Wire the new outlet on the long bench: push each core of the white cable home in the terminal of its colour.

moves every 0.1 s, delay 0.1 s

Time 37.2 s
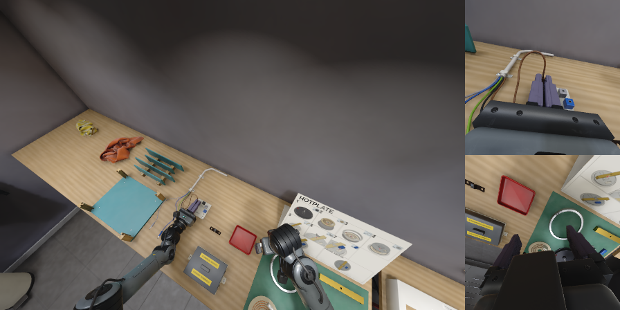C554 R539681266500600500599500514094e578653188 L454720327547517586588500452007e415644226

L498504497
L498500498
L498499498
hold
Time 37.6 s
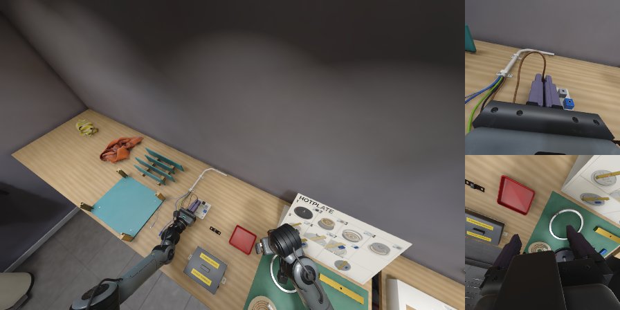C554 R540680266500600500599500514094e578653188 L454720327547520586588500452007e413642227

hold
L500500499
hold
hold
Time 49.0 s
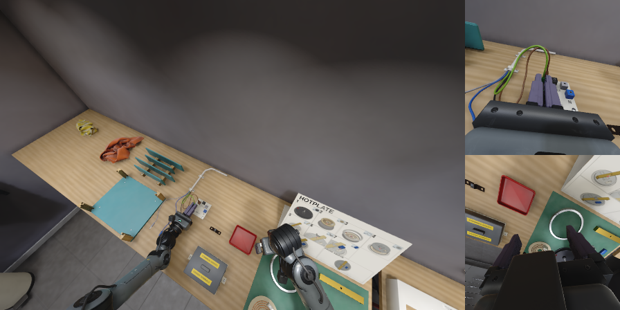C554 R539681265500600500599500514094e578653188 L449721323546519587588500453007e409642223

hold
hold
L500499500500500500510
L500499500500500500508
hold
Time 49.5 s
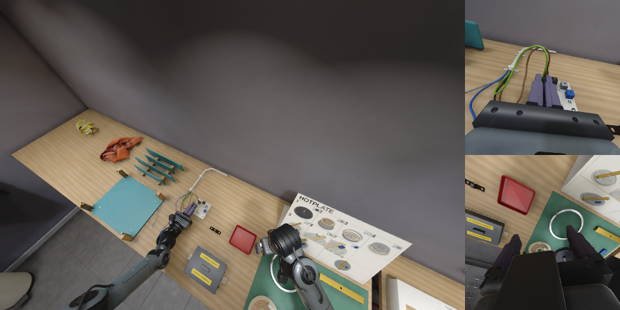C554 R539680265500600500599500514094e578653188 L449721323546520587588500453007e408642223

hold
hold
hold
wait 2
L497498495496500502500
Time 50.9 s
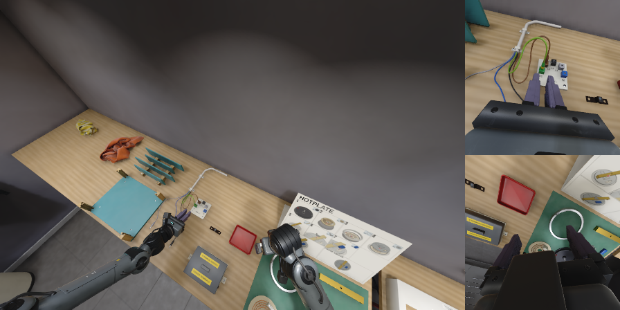C554 R539680265500600500599500514094e578653188 L441714308538560571588500453019e378616221

L489493477484500508500
L489494477484500508500
L488496477484500509500
L487497477484500509500
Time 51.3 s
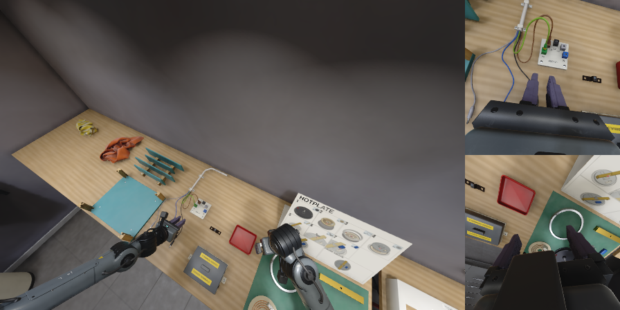C554 R539681265500600500599500514094e578653188 L436712297529579553588500453020e373606220

L488498477483500508500
L489500478483500508500
L490502479484500508500
L490503480484500508500
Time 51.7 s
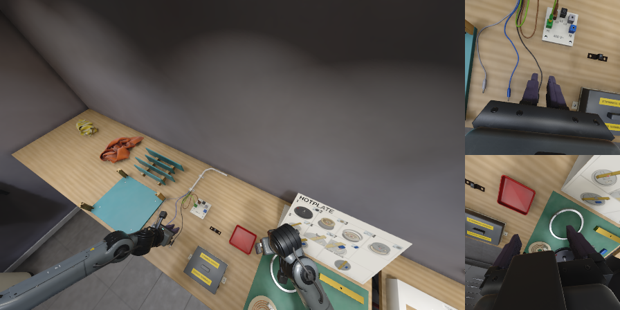C554 R539680265500600500599500514094e578653188 L430711287517593532588500453020e372602223

L491504482483500508500
L492506484483500508500
L494507486484500508500
L495508488484500509500
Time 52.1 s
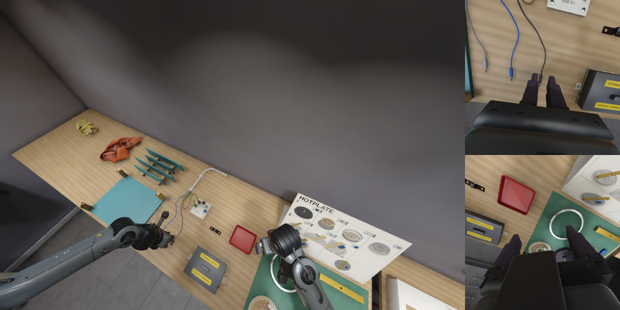C554 R539680266500600500599500514094e578653188 L426713278505599509588499452020e377603232

L496508492484499509500
L498508495485499507500
L499507497488500506500
L500504499493500504500
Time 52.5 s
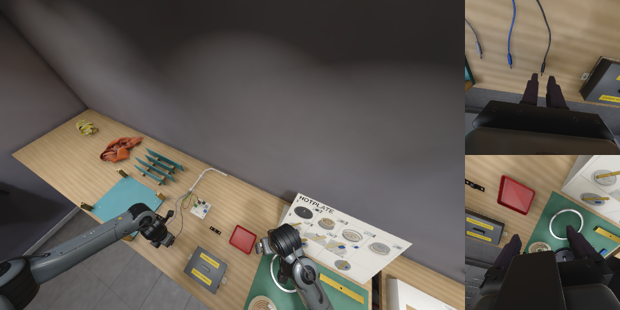C554 R539680265500600500599500514094e578653188 L424716275494599487588499453020e386607243

hold
hold
hold
L501508502
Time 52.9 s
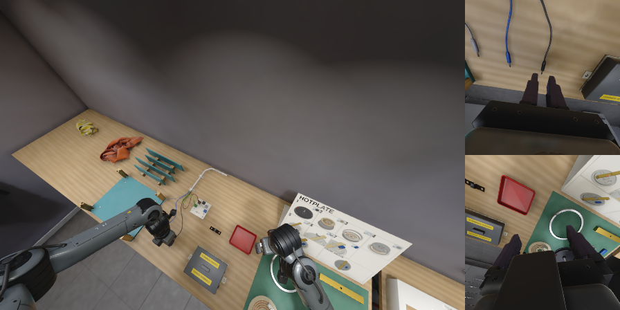C554 R539681265500600500599500514094e578653188 L424717275491598483588500453020e388607244

L502515504
L503520503
L502521503501499500500
L501519502
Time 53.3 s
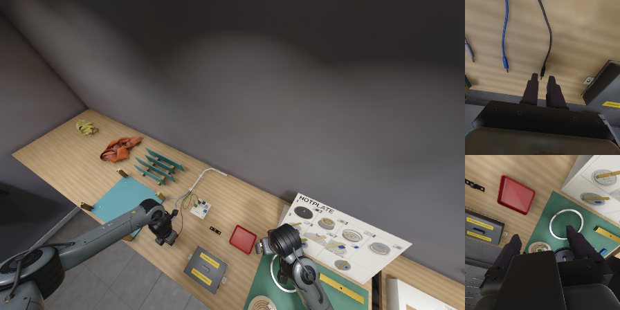C554 R539680265500600500599500514094e578653188 L425724276491598483588500453020e392612246

L501515501500500500500
L500511500
L500508500
hold
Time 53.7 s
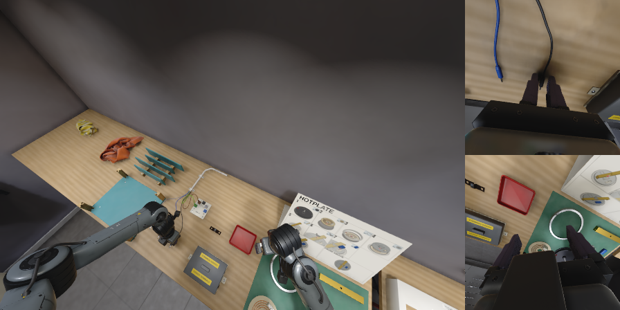C554 R539680265500600500599500514094e578653188 L425730277491598483589500454020e395614246

L500501500
L500501500500500500480
hold
hold
hold
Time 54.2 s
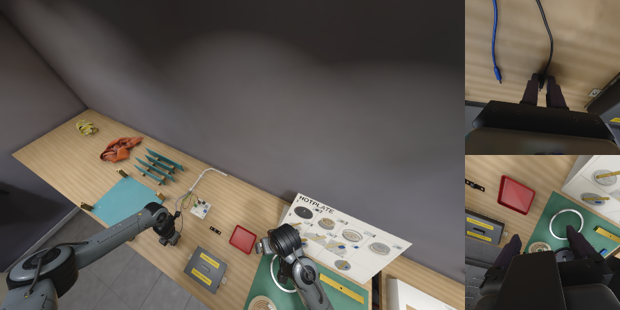C554 R539681265500600500599500514094e578653188 L425730277491598483589500454018e395614246

hold
hold
hold
hold
L503494502505500497500e488492494
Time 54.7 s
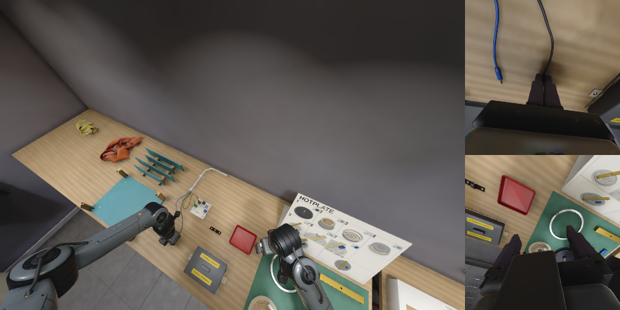C554 R539681265500600500599500514094e578653188 L425730277491598483589500454007e395614246

L505487505510500495500
L506481511514499494500
L511479516516499492500
L515480520517499492500
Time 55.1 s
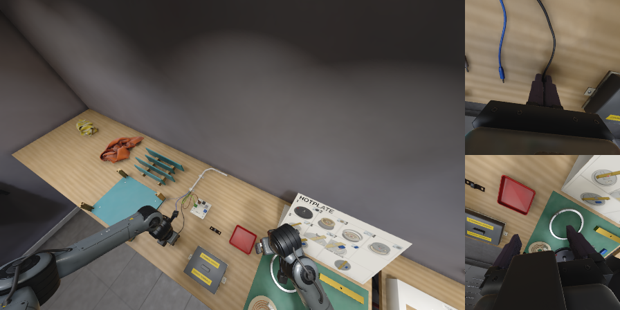C554 R539681265500600500599500514094e578653188 L428724280499600499589501454007e384609239

L517482523517499492500
L519484526517499492500
L520486527517499492500
L521488528517499492500
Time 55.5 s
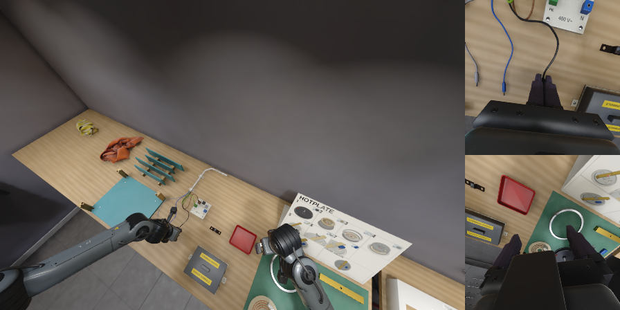C554 R539681265500600500599500514094e578653188 L435716291510596524590502456007e379607233

L521489529517499492500
L521490529517499492500
L521492529517499492500
L520494527517500493500
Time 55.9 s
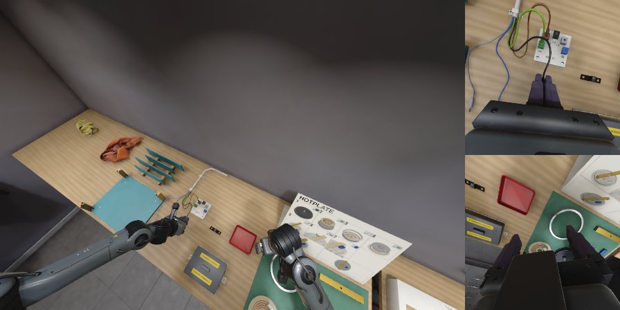C554 R539681265500600500599500514094e578653188 L445712303521585548591501458007e380610230

L519495526517500493500
L518498524517499492500
L517499523517499492500
L515500521517499492500
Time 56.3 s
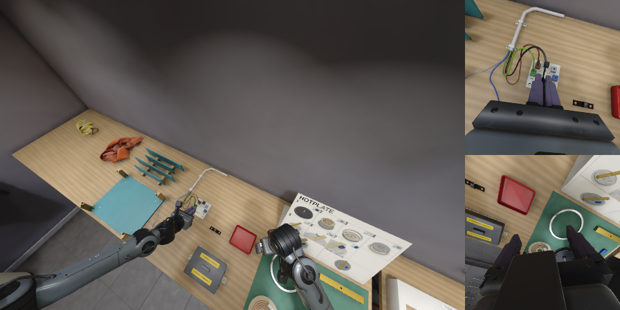C554 R539681265500600500599500514094e578653188 L453710315529568567591501459007e384618230

L513501518517499492500
L511503515517499492500
L509504513517499492500
L507505511517499493500
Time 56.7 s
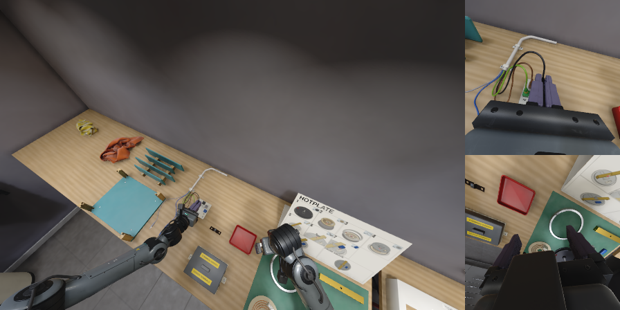C554 R539681265500600500599500514094e578653188 L458710323535545582592500461007e394628229

L505506508516499493500
L504506506513499494500
L503507504510500496500
L502507504505500498500
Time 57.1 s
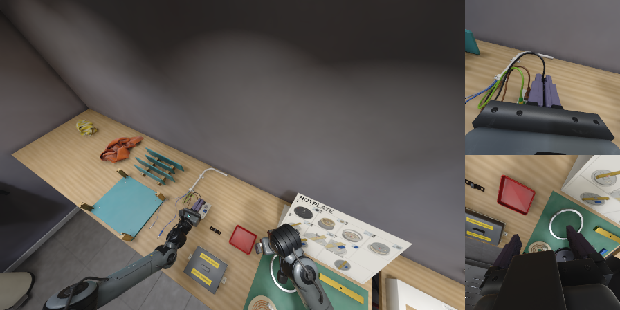C554 R539681265500600500599500514094e578653188 L460713326537522590592500462007e407639228

L501508504
L500508503
L500507501
L501505500
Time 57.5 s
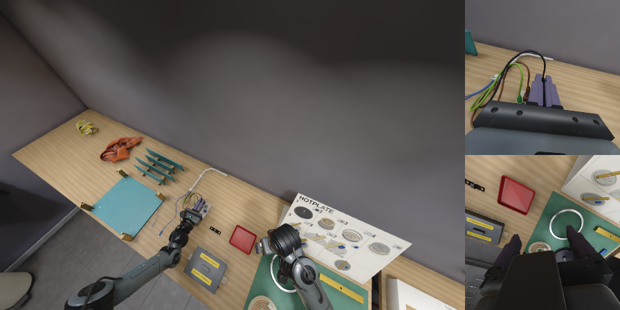C554 R539681265500600500599500514094e578653188 L461716327538520591592500462007e412641228

L500505500
L499505500
L499506500
hold
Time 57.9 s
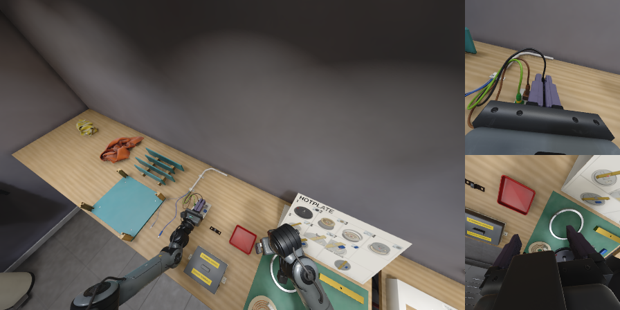C554 R539681265500600500599500514094e578653188 L461717327538518591592500462007e413642228

L501504500
hold
hold
L500504500
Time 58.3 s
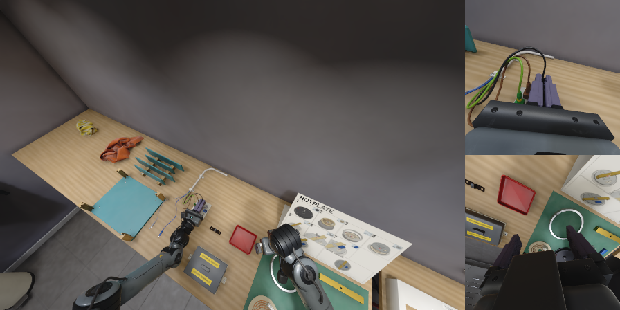C554 R539681265500600500599500514094e578653188 L461718327537519591592500462007e414642228

L500506499
L500507499
L500508499
L500509498
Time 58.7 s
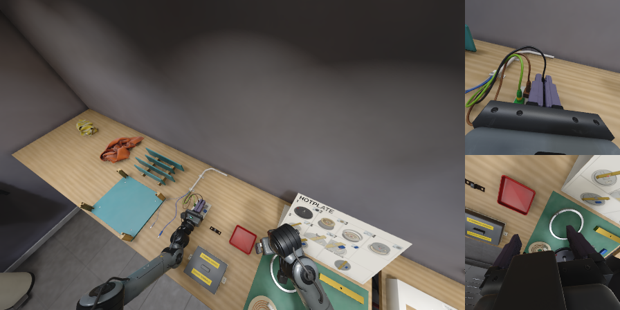C554 R539681266500600500599500514094e578653188 L461719327538518591592500462007e416644227

L500510498
L500511498
L499510498
hold
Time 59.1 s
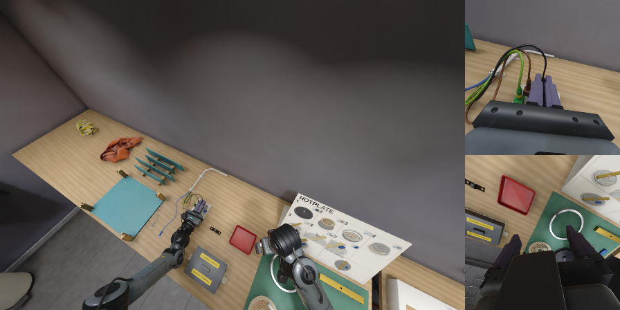C554 R539681266500600500599500514094e578653188 L461720327538517591592500462007e419645227

hold
L500504499
L500500500
L500499500
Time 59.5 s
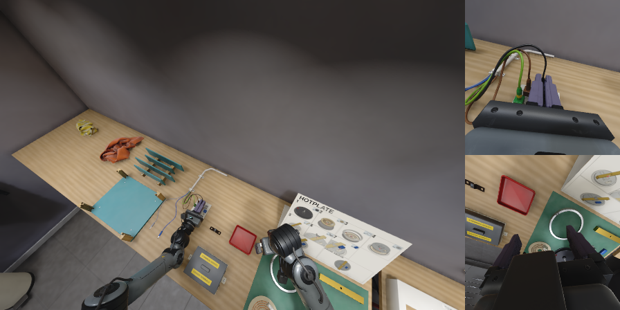C554 R539681265500600500599500514094e578653188 L461720327537519591592500462007e417644227

hold
hold
L500499500500500500510
L500499500500500500508
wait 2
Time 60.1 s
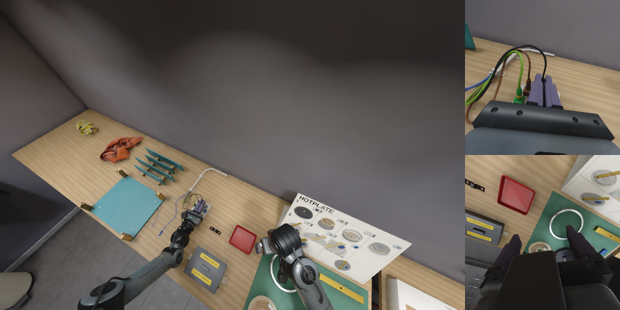C554 R539681265500600500599500514094e578653188 L461720327537520591592500462007e416643228

hold
hold
hold
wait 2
L497498495495500502500
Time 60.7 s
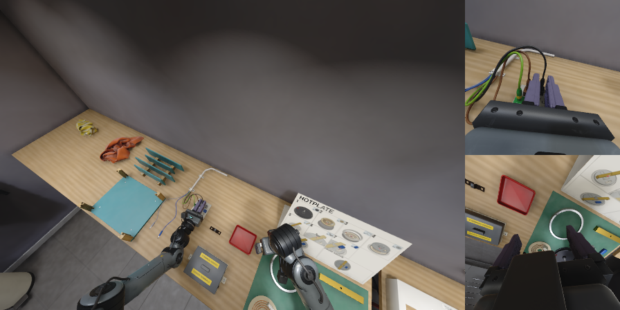C554 R539681265500600500599500514094e578653188 L461720327537520591592500462015e416643228

L493496490490499504500e462480504
L485494486486499505500
L482494484484500505500
L478492484483500506500
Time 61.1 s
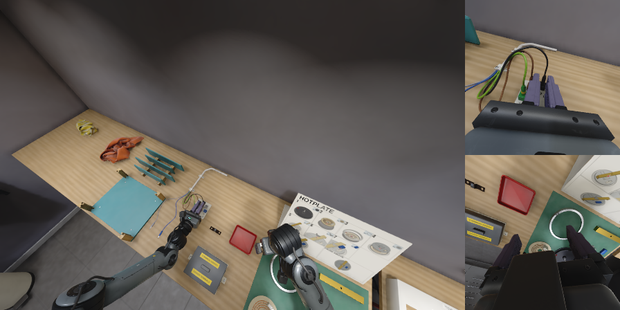C554 R539681265500600500599500514094e578653188 L457718322535536586593499463015e397632228

L475492484483500506505
L471492485483500506500
L468492485483500506500
L466492486483500506500
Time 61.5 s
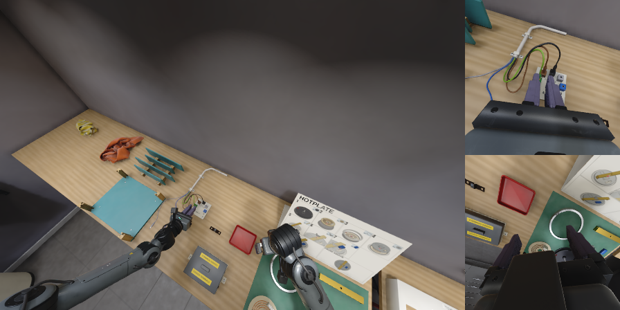C554 R539680265500600500599500514094e578653188 L445714315530560574593499464015e382618226

L465494486483499506500
L463495487483499506500
L462496487483500506500
L461497488482500506500
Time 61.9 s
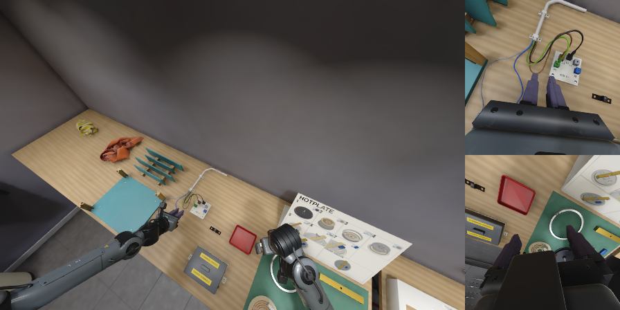C554 R539681265500600500599500514094e578653188 L429712309523579557594499465020e374606225

L462499488482499506500
L463500488483499506500
L464501488483499506500
L466503490482499506500
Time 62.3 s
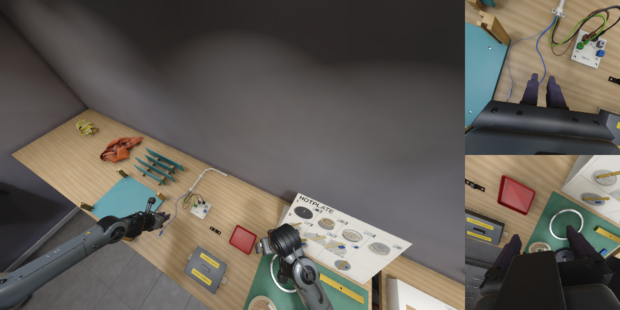C554 R539681265500600500599500514094e578653188 L412711303514593534594498466020e373600227

L469504491482499506500e510494523
L473505492483499506500
L476506493483499507500
L481508493482500507500
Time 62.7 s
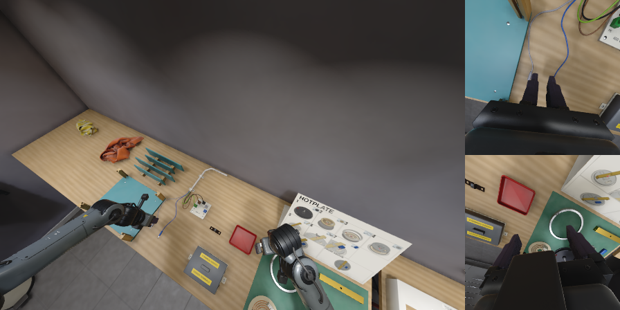C554 R539681265500600500599500514094e578653188 L399713299505599509595499468020e378599238

L486509495483500506500
L492508498485499505500
L496507499488499505500
L499503500493500503500
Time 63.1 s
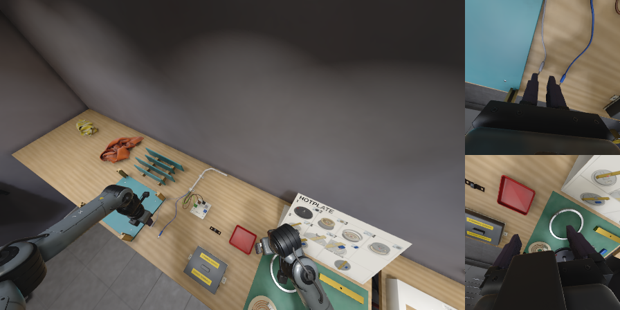C554 R539681265500600500599500514094e578653188 L393716297496599485595499469020e391603251

L500501500
hold
hold
L501505502501504500500
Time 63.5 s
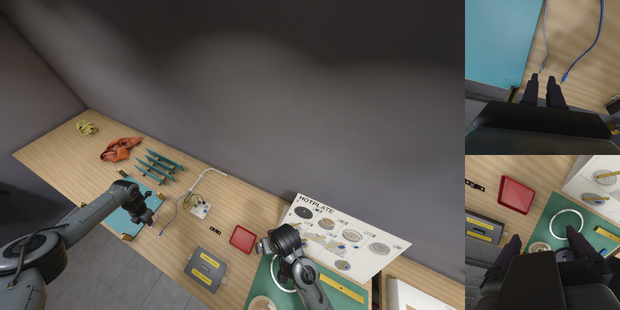C554 R539681265500600500599500514094e578653188 L393717297494598481595500469020e394603252

L502511504500509500500
L502515504500513500500
L502517504500514500500
L500516501500513500500
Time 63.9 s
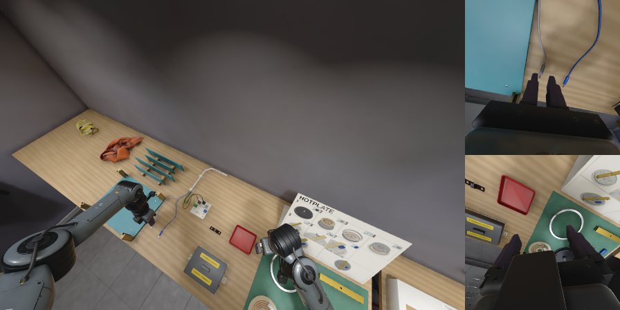C554 R540681266500600500599500514094e578653188 L394722299492598483589500455020e399607255

L501514502500510500500
L500512501500506500500
L500512501
L499510499
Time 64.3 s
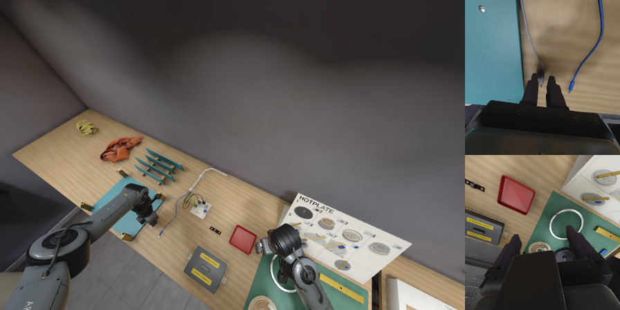C554 R539681266500600500599500514094e578653188 L394728299490598484583499444020e404610256

L500507500
hold
L500501500
hold
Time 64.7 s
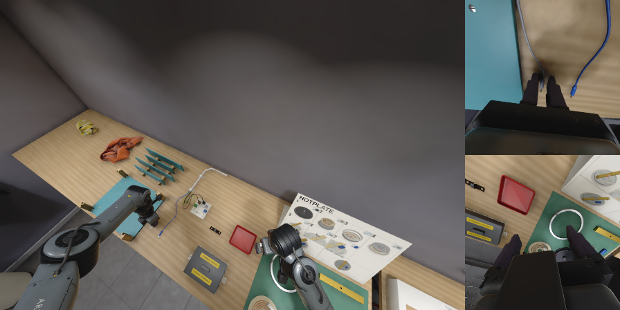C554 R539681265500600500599500514094e578653188 L394730299490598484583499444020e405612256

L500501500500500500480
hold
hold
hold
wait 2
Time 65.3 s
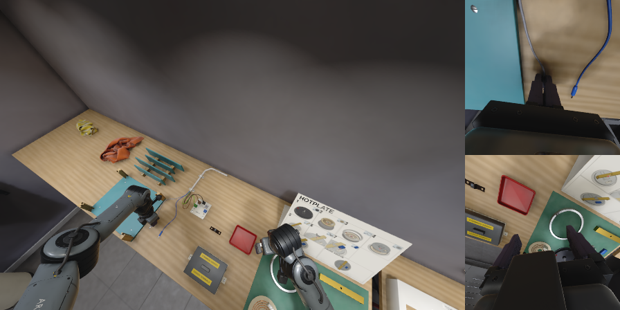C554 R539681265500600500599500514094e578653188 L393730299490598484583500444007e406612256

hold
hold
L504495500505500497500
L508487503510500494500
L512481506513500491500
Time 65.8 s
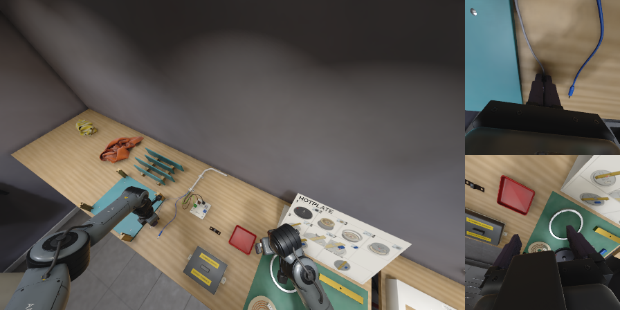C554 R539681265500600500599500514094e578653188 L395728299493599491583500444007e396608252

L522479509514500490500
L530480509515500489500
L534482509515500489500
L537484510515500489500
